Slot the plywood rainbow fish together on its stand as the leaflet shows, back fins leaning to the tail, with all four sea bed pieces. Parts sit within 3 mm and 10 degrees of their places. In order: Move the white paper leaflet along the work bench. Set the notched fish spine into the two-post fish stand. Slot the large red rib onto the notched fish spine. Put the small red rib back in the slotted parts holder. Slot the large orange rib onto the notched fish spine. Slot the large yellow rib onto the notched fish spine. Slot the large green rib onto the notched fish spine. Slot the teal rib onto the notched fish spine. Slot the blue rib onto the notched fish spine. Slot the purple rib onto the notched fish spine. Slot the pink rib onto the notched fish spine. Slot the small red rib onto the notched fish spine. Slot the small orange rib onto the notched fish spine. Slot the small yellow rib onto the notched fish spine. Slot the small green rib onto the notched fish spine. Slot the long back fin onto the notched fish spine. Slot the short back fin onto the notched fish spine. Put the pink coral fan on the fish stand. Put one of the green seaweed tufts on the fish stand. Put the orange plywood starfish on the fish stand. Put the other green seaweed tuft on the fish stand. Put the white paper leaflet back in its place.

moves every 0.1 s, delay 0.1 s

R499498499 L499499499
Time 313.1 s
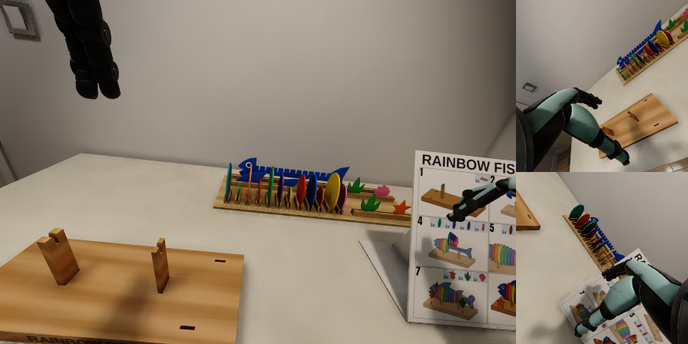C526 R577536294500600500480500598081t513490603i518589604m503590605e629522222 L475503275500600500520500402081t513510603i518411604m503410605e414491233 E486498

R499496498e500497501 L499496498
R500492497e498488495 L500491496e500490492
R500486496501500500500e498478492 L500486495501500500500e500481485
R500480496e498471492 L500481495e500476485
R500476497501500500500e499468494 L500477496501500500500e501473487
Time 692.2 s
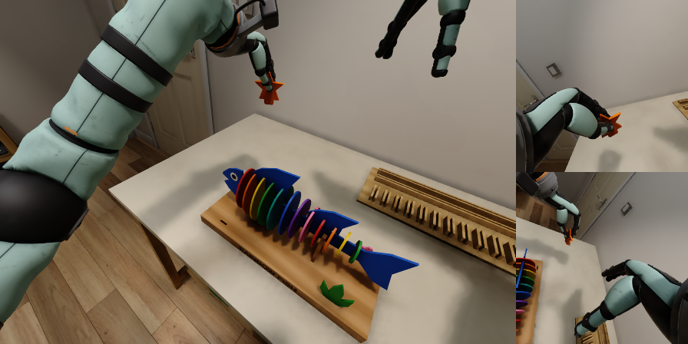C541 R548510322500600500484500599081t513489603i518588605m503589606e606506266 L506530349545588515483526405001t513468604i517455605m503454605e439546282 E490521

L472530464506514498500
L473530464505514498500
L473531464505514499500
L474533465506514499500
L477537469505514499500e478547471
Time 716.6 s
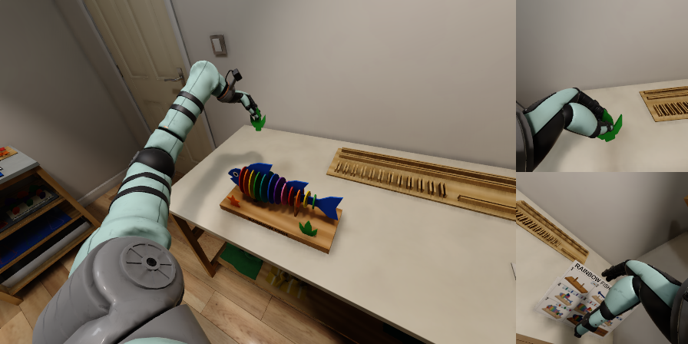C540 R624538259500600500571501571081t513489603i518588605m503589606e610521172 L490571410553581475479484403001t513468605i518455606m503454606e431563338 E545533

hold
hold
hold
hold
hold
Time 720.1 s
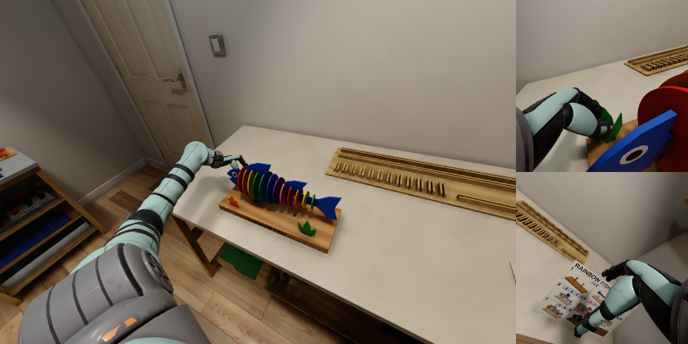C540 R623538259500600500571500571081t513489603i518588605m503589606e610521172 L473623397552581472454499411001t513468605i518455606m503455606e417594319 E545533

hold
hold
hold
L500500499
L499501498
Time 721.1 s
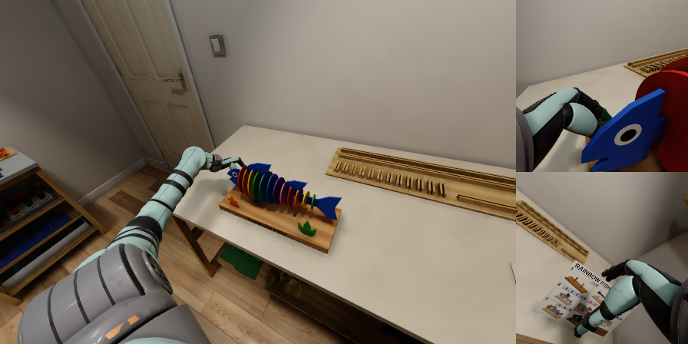C540 R623538259500600500571500571081t513489603i518588605m503589606e610521172 L472625396555580476454505411001t513468605i518455606m503454606e416596316 E545533

L500500499500501500500
L500501499
L500502499500501500500
L500501499
L500500498500501500500
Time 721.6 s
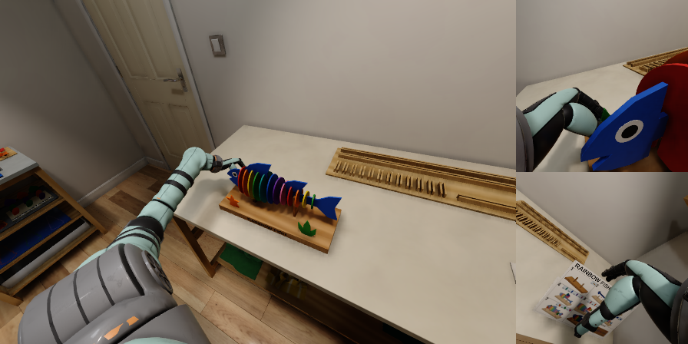C540 R623538259500600500571500571081t513489603i518588605m503589606e610521172 L472626396554580475453505412001t513468605i518455606m503454606e417596316 E545533

L500499498
hold
hold
Lt500498499i500502499m500501499
Lt499500500i500501500m500501500
Lt500501500i500499500m500499500
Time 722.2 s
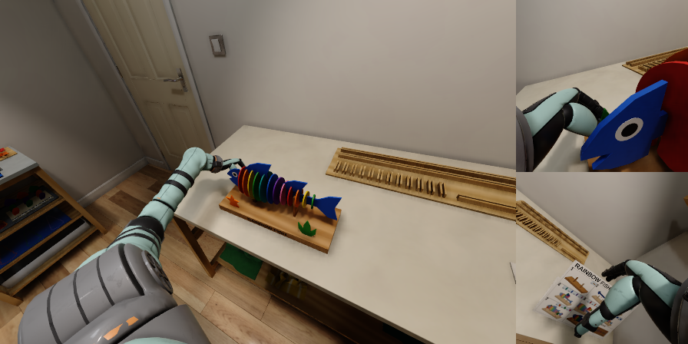C540 R623538259500600500571500571081t513489603i518588605m503589606e610521172 L473626395554580474452505412001t512468605i518455606m503454606e417597317 E545533

Lt500501500i500498500m500498500
Lt500502500i500497500m500497500
Lt500503500i500496500m500496500
Lt500504500i500495500m500495500
Lt500502500
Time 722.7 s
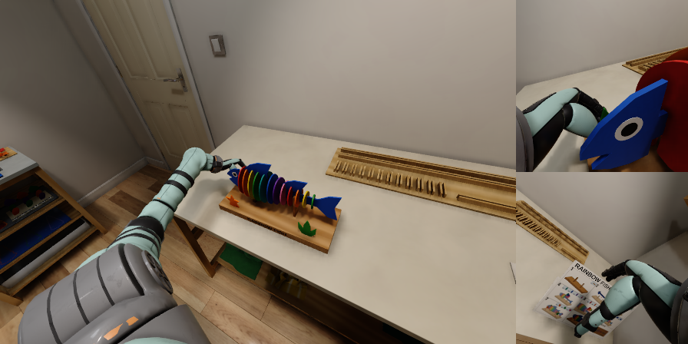C540 R623538259500600500571500571081t513489603i518588605m503589606e610521172 L473626395554580474452505412006t512471605i518452606m503452606e417597316 E545533

Lm500498500
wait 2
Li500501500
L500497500
L499497500
L496493500
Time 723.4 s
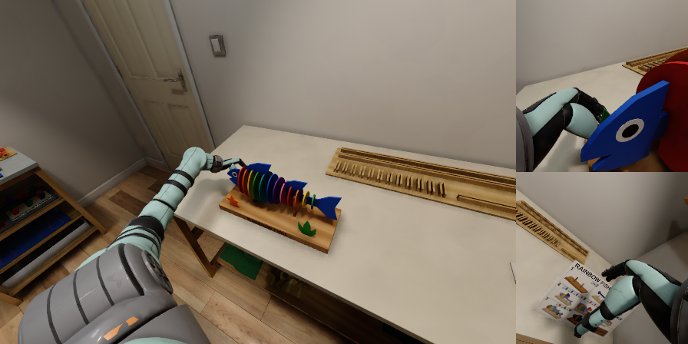C540 R623538259500600500571500571081t513489603i518588605m503589606e610521172 L473626396554580474452505412012t512473605i518449606m503448606e417596317 E545533

L492486502
L491479503
L493473502e497490505
L496471501
L499470499
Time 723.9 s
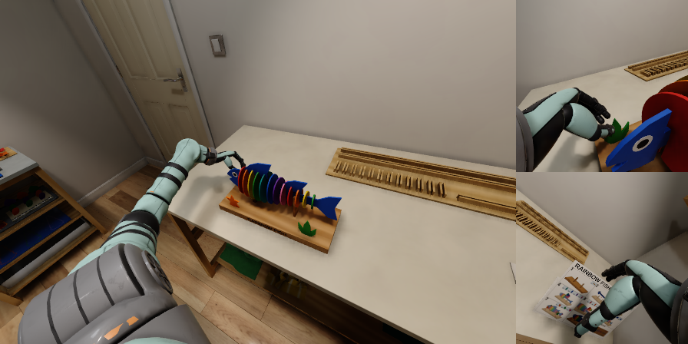C540 R623538259500600500571500571081t513489603i518588605m503589606e610521172 L469618397554580475452505412011t512473605i518449606m503448606e415593318 E545533

L500477498
L500488499
hold
hold
hold
L501486498t500504500i500495500m500496500
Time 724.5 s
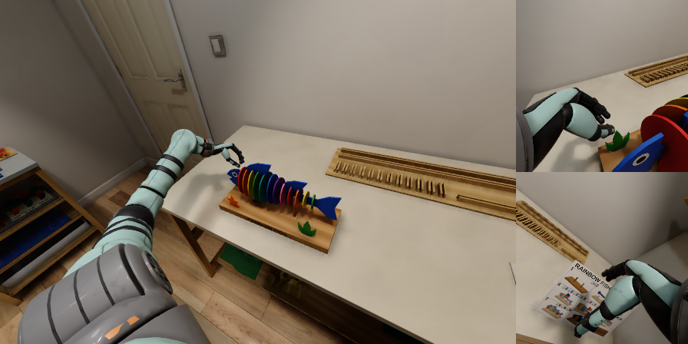C540 R623538259500600500571500571081t513489603i518588605m503589606e610521172 L469610397554580474452504412011t512473605i518449606m503448606e413589319 E545533

L505473496500500501500t500510500i500490500m500491500
L516467491499499503500t500511500i500489500m501490500
L528466486497498506500
L538470482496497509500
L543475480495496510500
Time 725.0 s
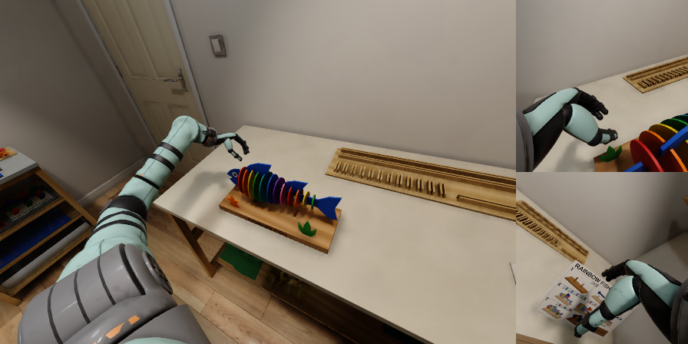C540 R623538259500600500571500571081t513489603i518588605m503589606e610521172 L474599395551582474453502412029t512481605i518440606m503440606e411581322 E545533

L544477480494495510500e513469520
L543478480494495511500e519470521
L543478480495496511500e527471523
L543477480495496511500e533476522
L542477480495496510500e540481522
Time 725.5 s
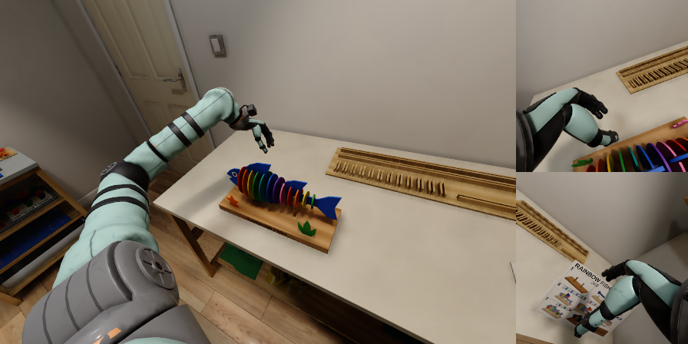C540 R623538259500600500571500571081t513489603i518588605m503589606e610521172 L499586383534588468463482409034t512484605i518438606m504438606e418564332 E545533

L540478481495496509500e542486519
L532482485497497506500
L523487489499499502500
L511493493
hold
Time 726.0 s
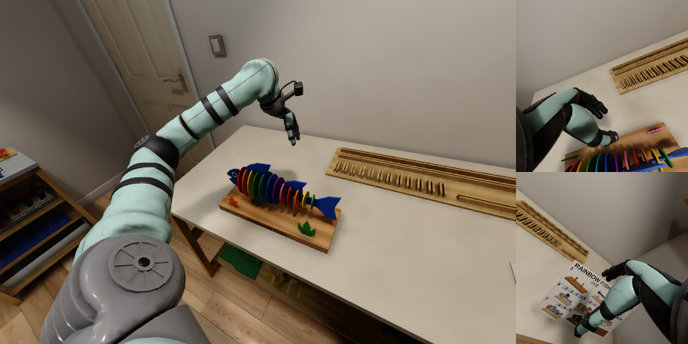C540 R623538258500600500571500571081t513489603i518588605m503589606e609521172 L518577375523590464472471409034t512484605i518438606m504438606e436556341 E545533

hold
hold
L500498499
hold
B502498497
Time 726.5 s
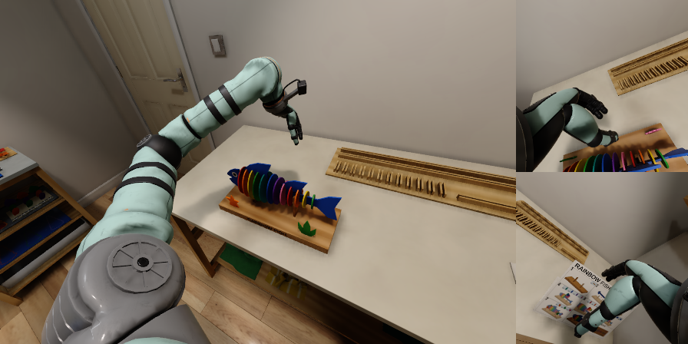C540 R623538258500600500571500571081t513489603i518588605m503589606e610521172 L519576374524590464472471409034t512484605i518438606m504438606e437556341 E545533

B507493487
B514485472
B522477459
B528470447
B532464438
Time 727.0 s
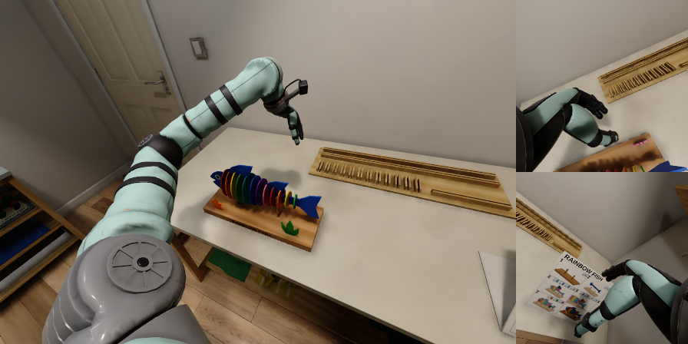C540 R624537258500600500571500571081t513489603i518588605m503589606e612521172 L520576374525590464471471409034t512484605i518438606m504438606e440556341 E545533

B534460432
B536459429
B535459429
B534461433
B531465439
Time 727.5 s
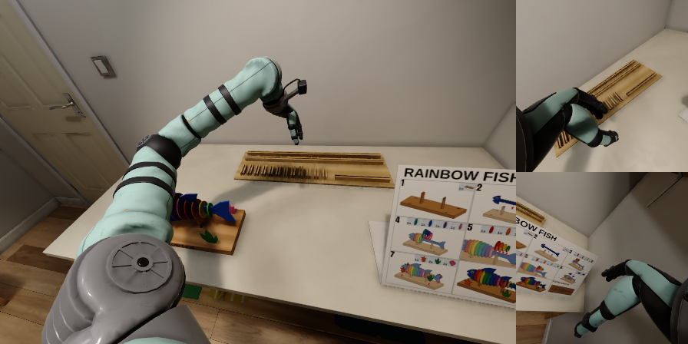C540 R623538258500600500571500571081t513489603i518588605m503589606e611521168 L519576374524590464471471409034t512484605i518438606m504438606e443556341 E545533

B526471448
B520478460
B514485473
B507493487
hold
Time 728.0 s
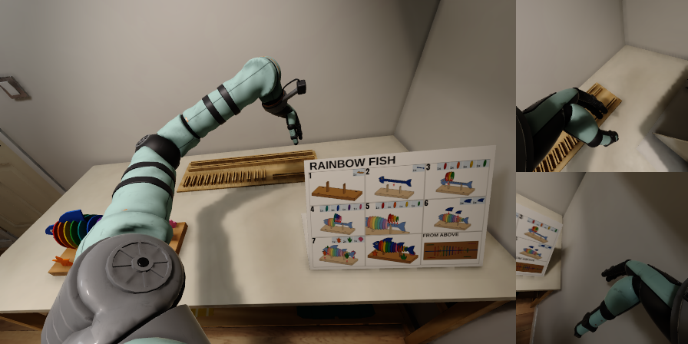C540 R622538258499600500571500571081t513489603i518588605m503589606e607520172 L518576374523590464472471409034t512484605i518438606m504438606e434556341 E545533

hold
hold
hold
hold
hold
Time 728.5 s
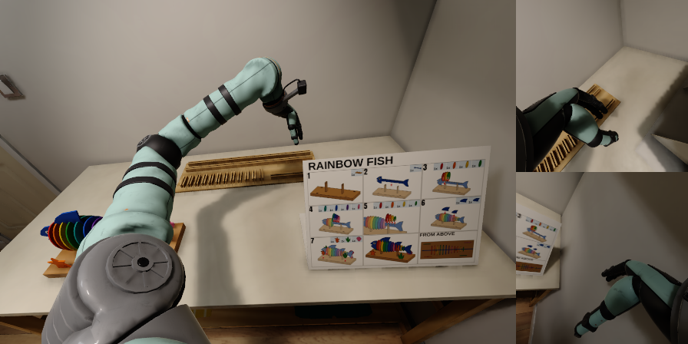C540 R623538258500600500571500571081t513489603i518588605m503589606e610521172 L519576374524590464471471409034t512484605i518438606m504438606e437556341 E545533

hold
hold
hold
L511496493500500501500
L525494487499499502500
